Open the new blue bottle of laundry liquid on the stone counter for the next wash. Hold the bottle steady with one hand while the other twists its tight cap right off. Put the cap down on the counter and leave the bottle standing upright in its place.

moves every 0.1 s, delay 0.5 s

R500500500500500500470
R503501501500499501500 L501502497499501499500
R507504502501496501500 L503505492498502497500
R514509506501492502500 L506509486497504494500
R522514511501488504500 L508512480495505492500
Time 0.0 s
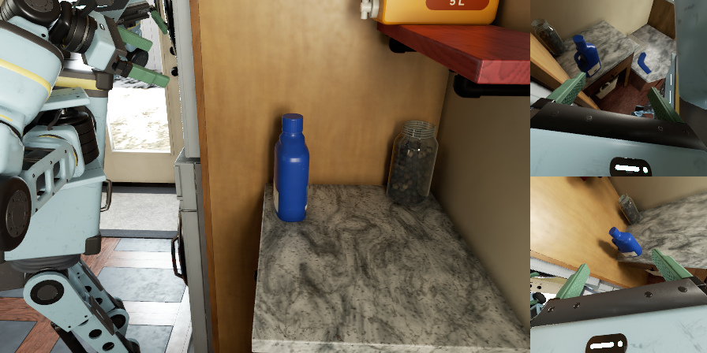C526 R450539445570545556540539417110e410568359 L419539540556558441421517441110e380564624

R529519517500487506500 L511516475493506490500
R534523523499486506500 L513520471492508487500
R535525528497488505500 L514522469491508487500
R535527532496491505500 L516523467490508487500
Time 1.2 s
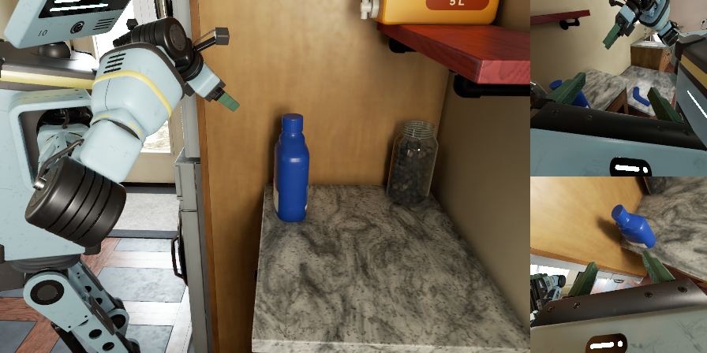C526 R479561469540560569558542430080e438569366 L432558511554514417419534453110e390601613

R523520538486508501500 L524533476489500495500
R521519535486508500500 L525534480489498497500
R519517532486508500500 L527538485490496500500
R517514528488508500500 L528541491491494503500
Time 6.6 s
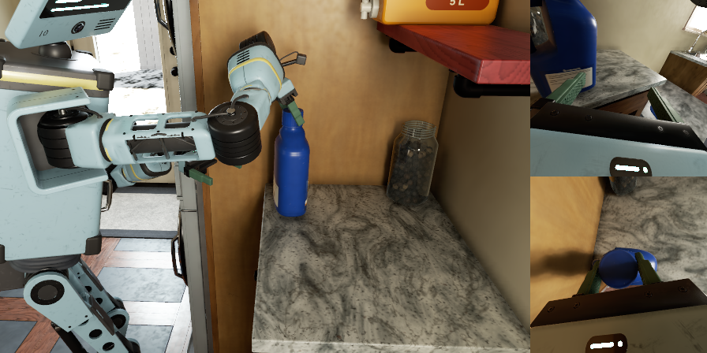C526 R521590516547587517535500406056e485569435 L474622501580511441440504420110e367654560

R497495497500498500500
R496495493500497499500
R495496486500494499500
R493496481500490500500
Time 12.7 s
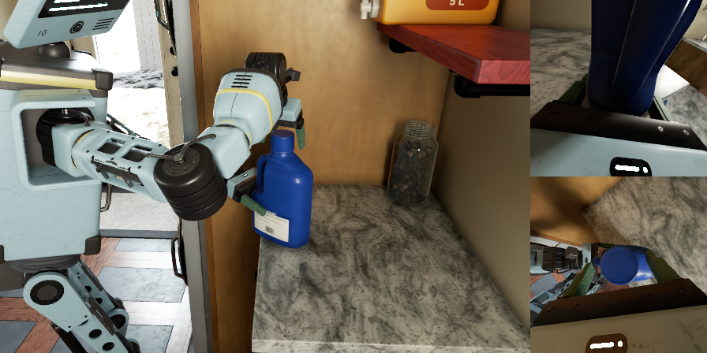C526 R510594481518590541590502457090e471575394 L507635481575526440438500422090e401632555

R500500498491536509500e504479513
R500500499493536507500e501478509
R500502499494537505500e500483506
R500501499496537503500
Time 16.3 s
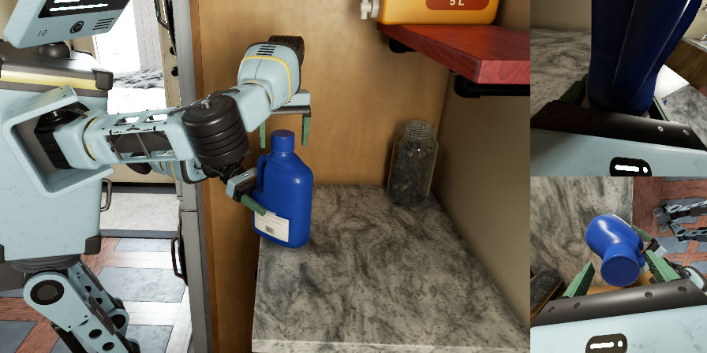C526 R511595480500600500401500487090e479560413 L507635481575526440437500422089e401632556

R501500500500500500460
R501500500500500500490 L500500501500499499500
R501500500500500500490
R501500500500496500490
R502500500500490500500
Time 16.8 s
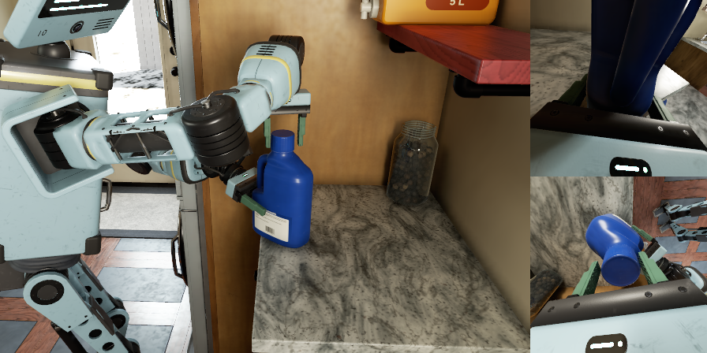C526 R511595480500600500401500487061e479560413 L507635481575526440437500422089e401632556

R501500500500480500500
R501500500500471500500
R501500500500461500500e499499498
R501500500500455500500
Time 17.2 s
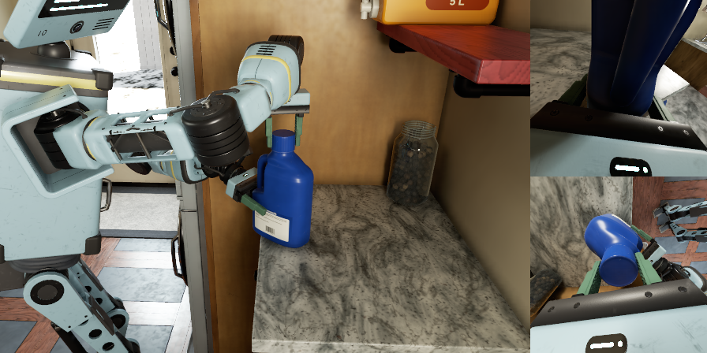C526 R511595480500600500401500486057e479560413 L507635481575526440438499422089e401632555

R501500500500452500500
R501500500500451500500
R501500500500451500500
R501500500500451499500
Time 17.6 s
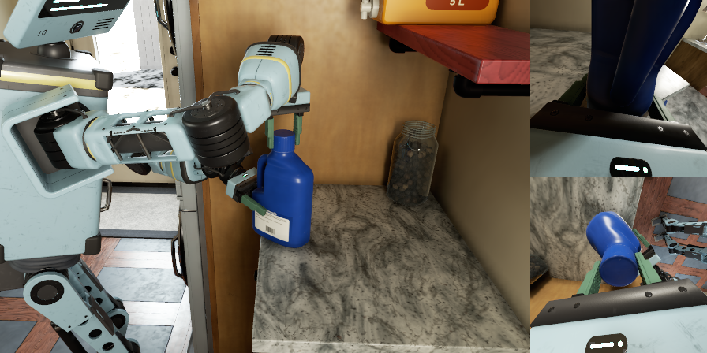C526 R511595480500600500409500460057e479561413 L507635481576526440438499422089e401632555

R501500499500451499500
R501500499500451499500e500499500 L501500501
R501500499499452499500e498491499
R502500499500451499500
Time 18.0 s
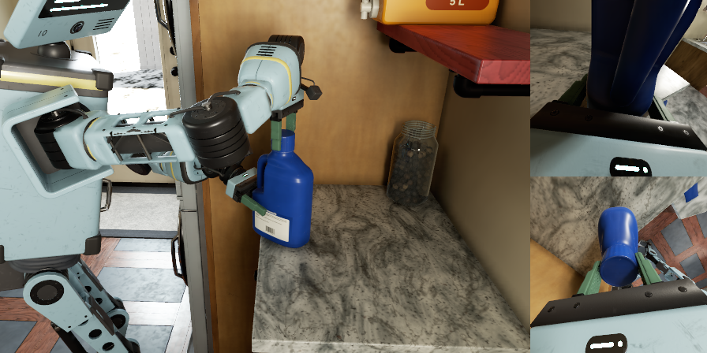C526 R511595480500600500457500410057e479562413 L507635481576526440438500422089e401632555

R502500499500451499500
R502500499500452499500e500499499
R502500499500452499500
R502500498500452499500
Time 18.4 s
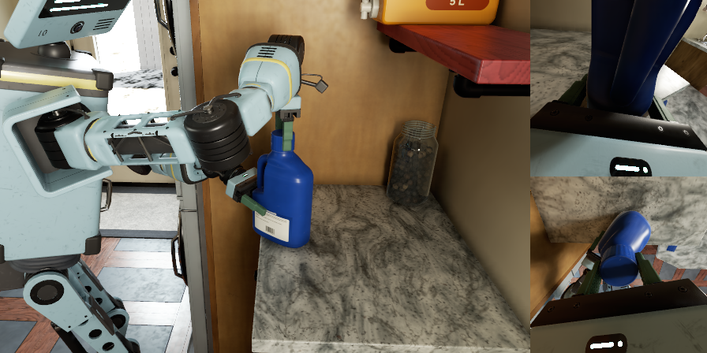C526 R511594480500600500530500404057e480562414 L507635481576526440438500422089e401632555

R502500499500451499500
R502500499500451499500
R502500499500452499500
R502500499501452499500e498498497
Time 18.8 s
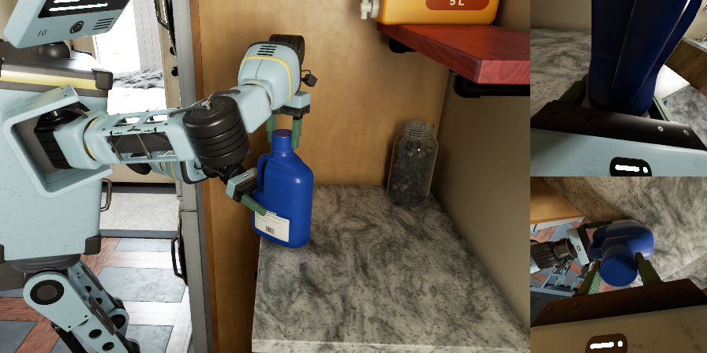C526 R511594480499600500586501450057e479561414 L507635481575526440438500422089e401632555

R502500499501451499500e497491497
R502500499501451499500
R502500499500452499500
R502500499501452499500
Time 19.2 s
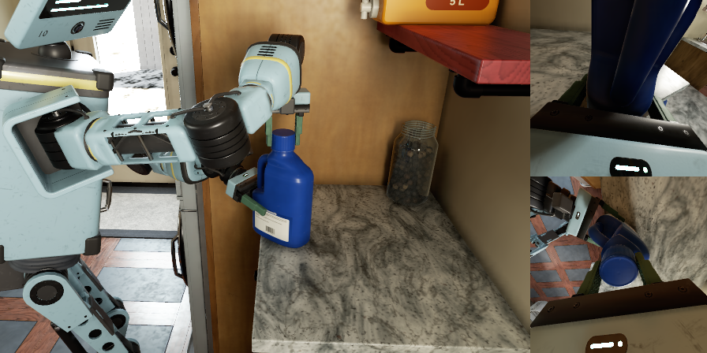C526 R511594480499600500599501512057e480562414 L507635481575526440438500422089e401632555

R503500499501451499500e500500499
R503500499501451499500
R502501500501451499500
R502500500501453499500
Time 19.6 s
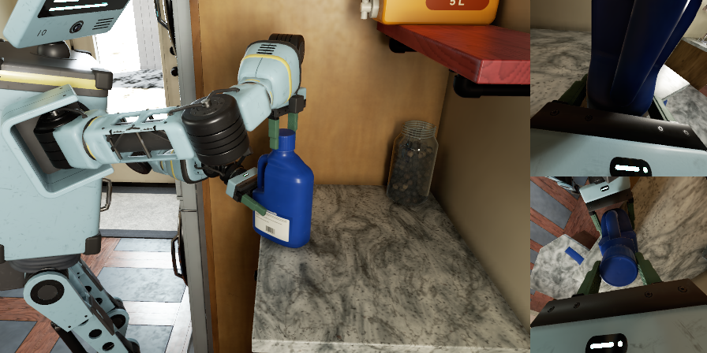C526 R511594480499600500557501582057e479560414 L508635481575527440438500422089e401632555

R502500499500455499500
R502498499500459499500e500498500
R502496500499468499500
R501494500499478499500
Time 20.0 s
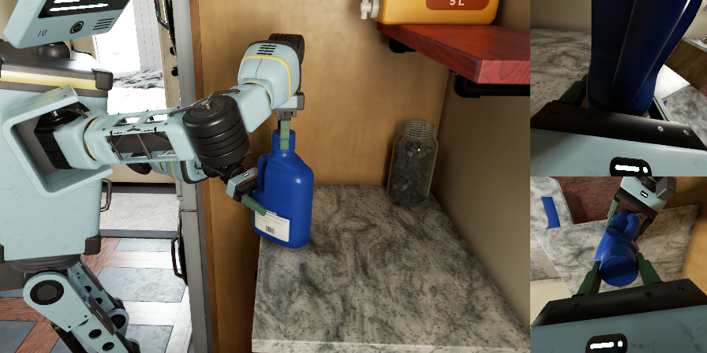C526 R511594480499600499487500599057e479561414 L508635481575527440438500422089e401632555

R501495500500488500500
hold
hold
hold
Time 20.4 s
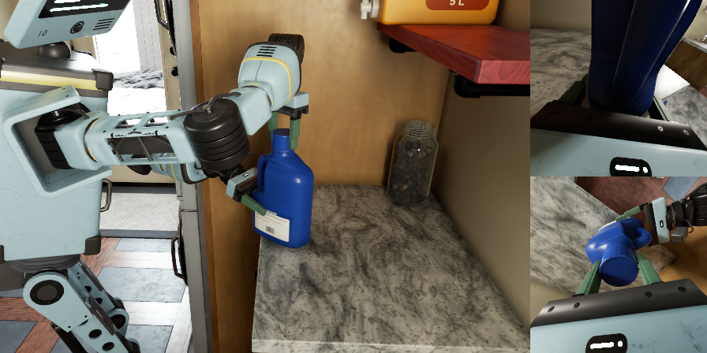C526 R511594480500600500427499569057e480562414 L507635481575526440438500422089e401632555

R501494499
R501487499500501500500
R501476499500504500500e497482503
R501470496500508500500e494473501
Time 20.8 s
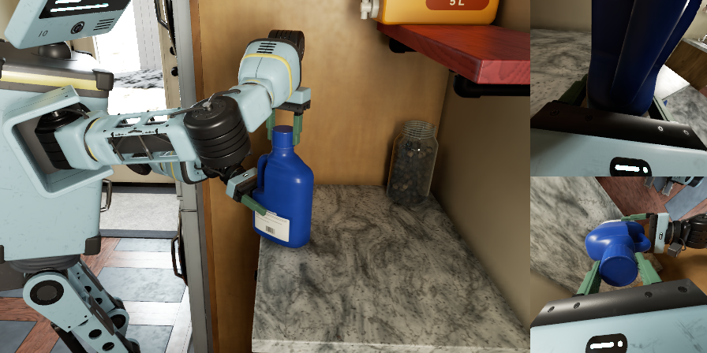C526 R511592480500600500414500552057e480561414 L507635481576526440438500422089e401632555

R502473482500516499500e490476490
R504484467500523500500
R506493456500528500500 L500500500
R507501452500532500500e485501468
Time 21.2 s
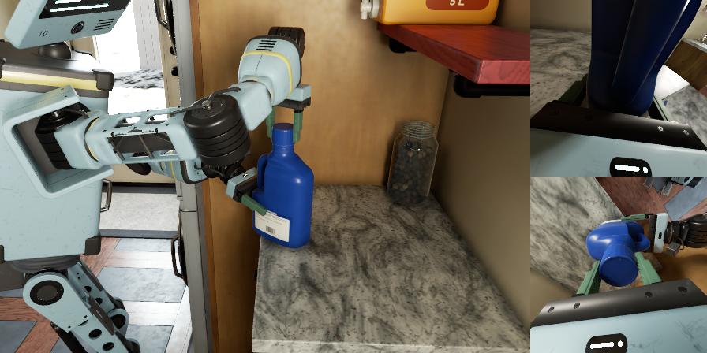C526 R511589480500600500414500552057e480560415 L508635481576526440438500422090e401632555

R507505454500534500500e484502469
R506507457500534500500e486507473
R506512461500534501500
R506517464500534500500
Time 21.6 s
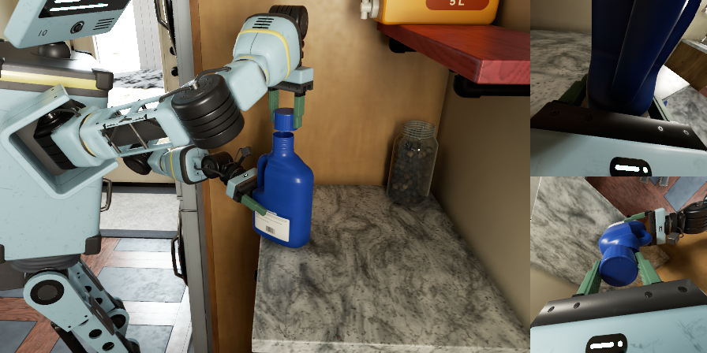C526 R512579472500600500428500570057e476552410 L508635481576525440438500422090e401632555

R505525470500533500500
R504530476500534500500
R503534484500534500500
R502536490500533500500
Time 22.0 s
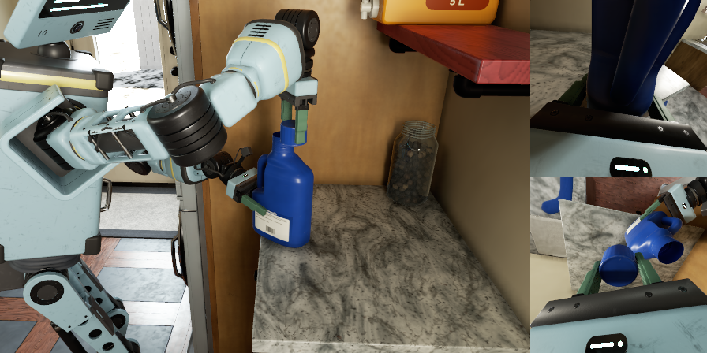C526 R515581452500600500471500596057e469554397 L507635481576525440438500422089e401632555

R501540494500534500500
R501541496500535500500
R501543498500535500500
R501544498501534500500
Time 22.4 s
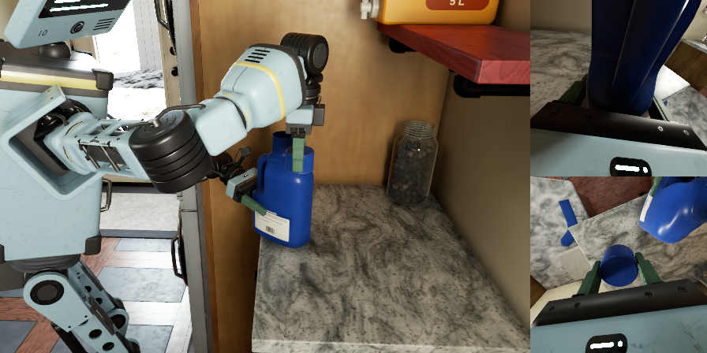C526 R517591438500600500523500597057e465561388 L507635481576525440438500422089e401633555

R501547498501533500500
R501549497500532500500
R500551498500528500500
R501551498500524500500e501506501
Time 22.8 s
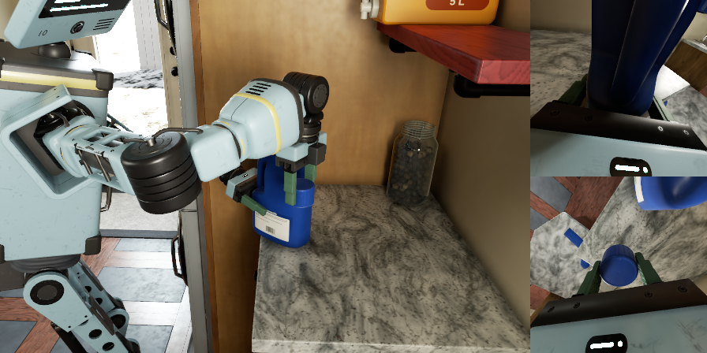C526 R518608435500600500568500573057e462567384 L507635481576525440438500422089e401633555

R501548497500514500500
R501542498500505499500
R500534498
R501522500
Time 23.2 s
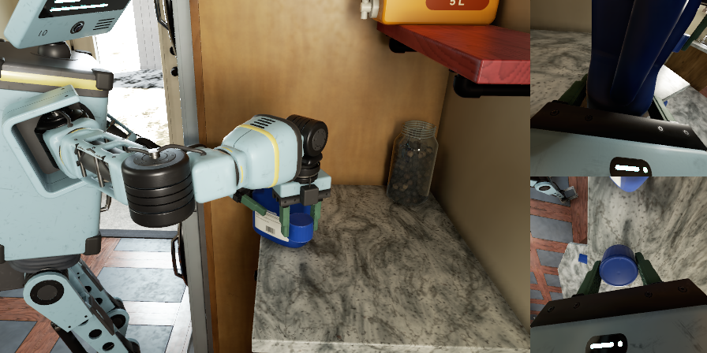C526 R518629434500600500595500531057e461572382 L507635481576525440438500421089e401633555

R501513500
R500508500
R500506500
hold
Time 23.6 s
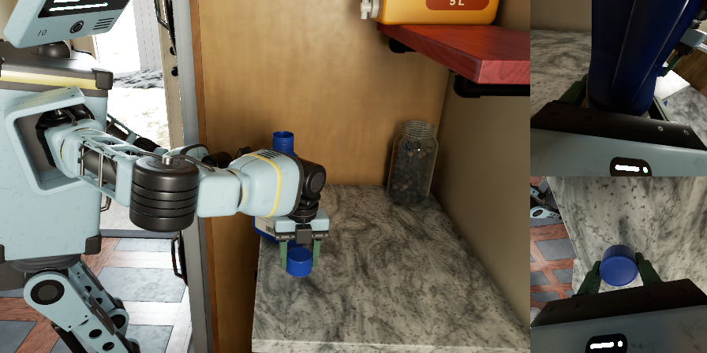C526 R518650432500600499600500508057e462575384 L507635481576525440438500421089e401632555

hold
R500503500501501499527
R501499500
R502492500500500499500
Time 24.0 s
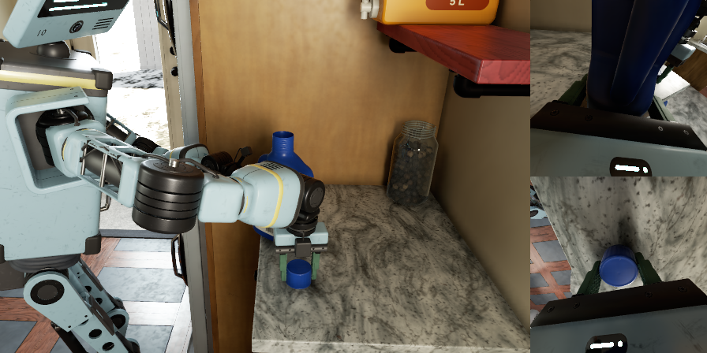C526 R518656432500600500600500508057e463577385 L507635481576526440438500421089e401632555

R501485500
R500476500
R500468500
R499461501502502499500
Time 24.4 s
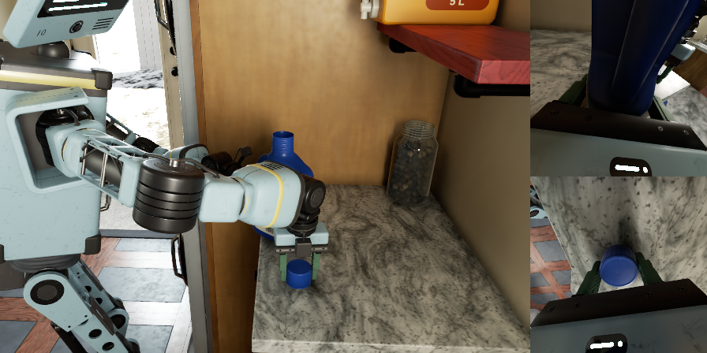C526 R518657432499600500600501508065e463577385 L507635481576526440438500421089e401632555

R499457503504503499500
R497455510506505498500
R495455517509508498500
R494453522511510498500
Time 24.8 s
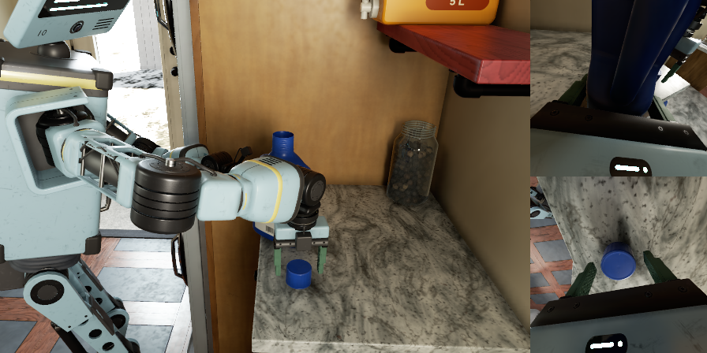C526 R518650432500600500600500508084e462576384 L507635481576526440438500421089e401632555

R494454524513510497500
R493455525514511498500
R493456526514511498500
R493458527513510499500e500491499
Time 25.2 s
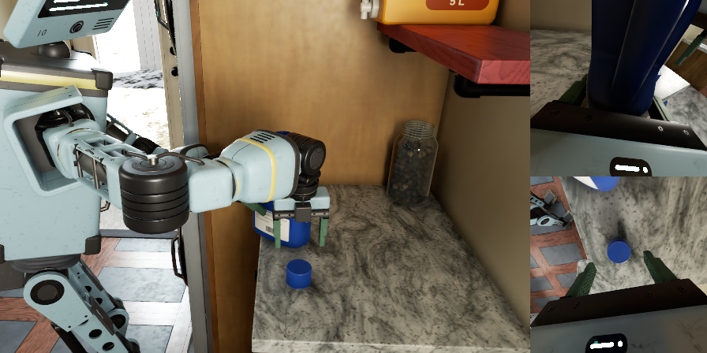C526 R518632435503600505600497503084e459573381 L507635481576526440438500422089e401632555

R492461529513509499500
R491467532511508499500
R490474534510507500500
R491483534508505501500
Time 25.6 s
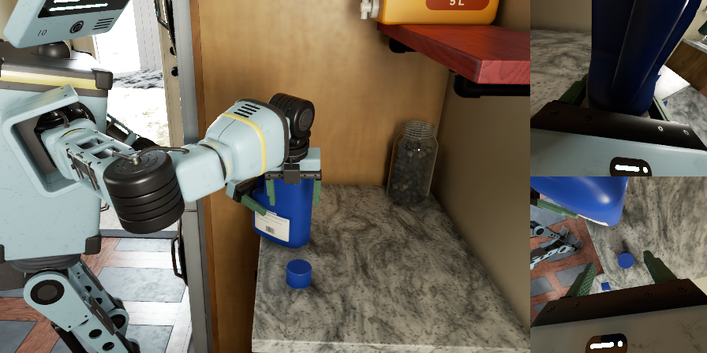C526 R515611445509597523599494486084e457571379 L507635481576526440438500422089e401632555

R494492533506504500500
R499501529504502500500
R503505524
R506508521
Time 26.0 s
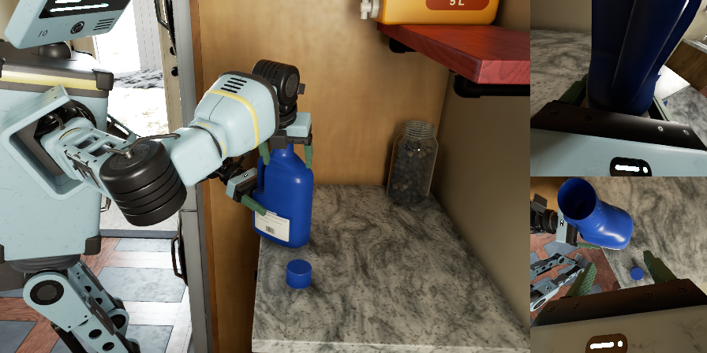C526 R512594458515591539596496471084e457568379 L507635481576526440438500422089e401633555

R507508519
R506507515
R505505511
R502502506
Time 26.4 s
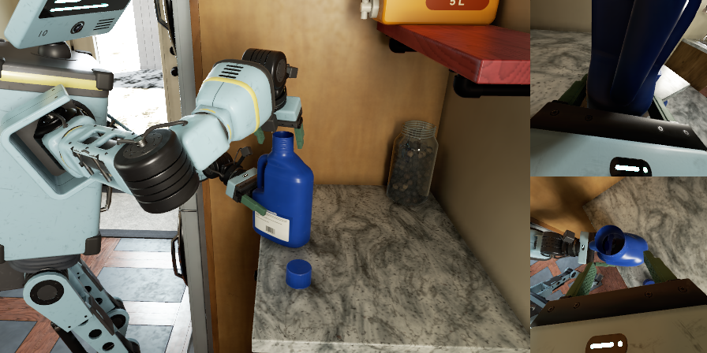C526 R509590472518587547594500465084e462565384 L507635481576526440438500422089e401633555

hold
R500500500
hold
hold
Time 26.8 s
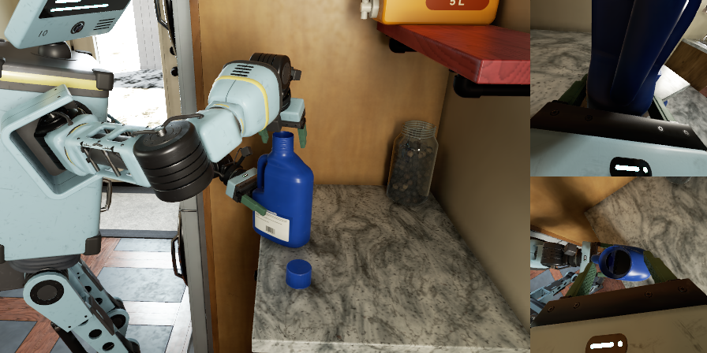C526 R512593481517587547594500465084e466564389 L507635481576526440438500422089e401633555

R498502501
R495503502
hold
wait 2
R500500500500500500460 L500500500500500500521
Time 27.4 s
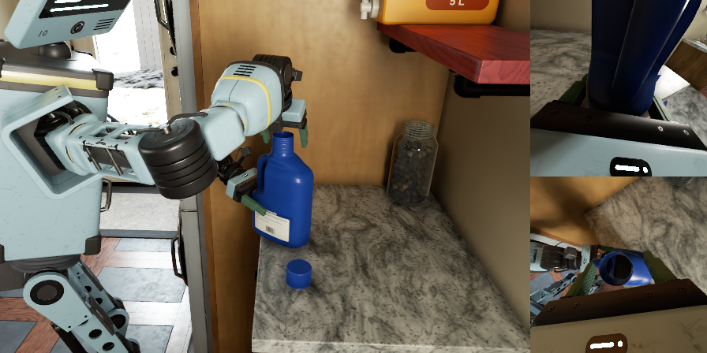C526 R512594482518587547594500465084e467564391 L507635481576526440438500422089e401633555

R500500500500500500460
R500500500500500500460
R500500500500500500460
R499500500500500500460e499496500
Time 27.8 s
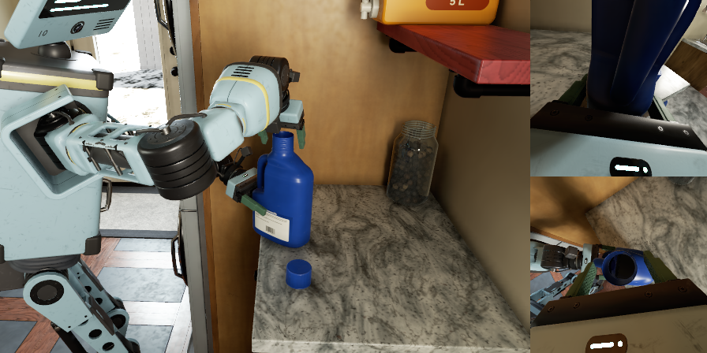C526 R511595483518587547594500465084e467564390 L507635481576526440438500422089e401633555

R499500501500500500490
R499499501500500500490 L497499502
R499498501500500500490 L492498506
R498495501 L484494513
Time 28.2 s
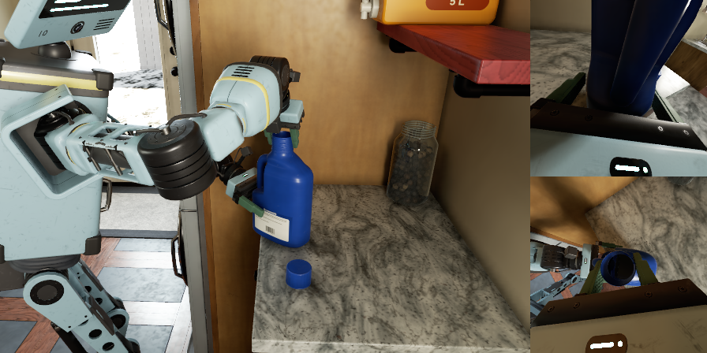C526 R511594483518586547594500465051e467564390 L508635481576526440438500422110e401633555

R498490501 L475491519
R498487501 L468488521499500499500
R499486500 L463485518498500496500
R499488500 L461484513496500495500
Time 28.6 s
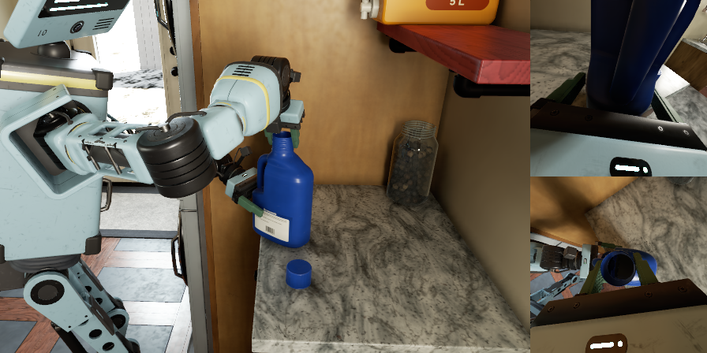C526 R511595482518586547593500465051e467563390 L507635481576526440438500422110e401633556

R499488498 L461484509495500494500
L467486506495501494500
L476490504497501496500e482508509
L487495503498500498500e491504506
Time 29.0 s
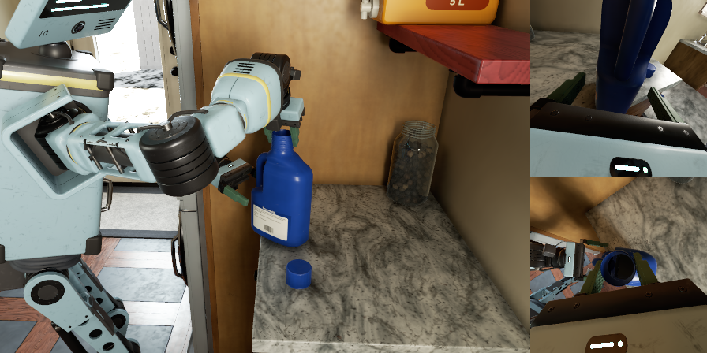C526 R511593483517587546594501465051e467562391 L495631490576524440438500421110e393639563

L495498501499500499500
hold
hold
hold
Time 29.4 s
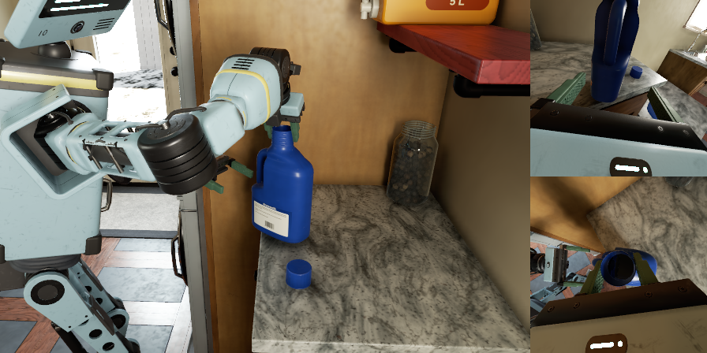C526 R511591482517587547593500465051e467562391 L480624494578514439438500422110e380647568

hold
L499501500
R497495500 L498501500
hold
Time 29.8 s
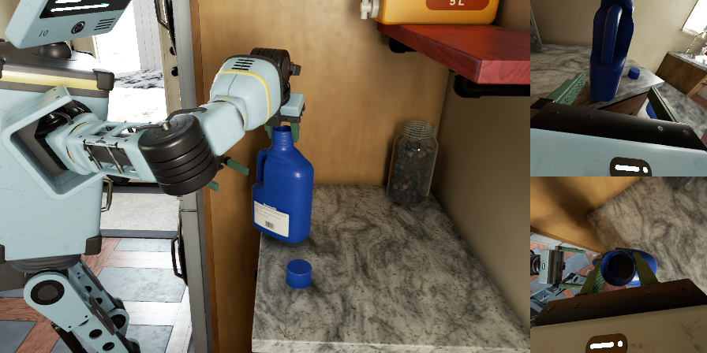C526 R511591482517587547594500465051e467562391 L478623494578512438438500422110e377648569

hold
R499495499
hold
hold
R499495503500501500500
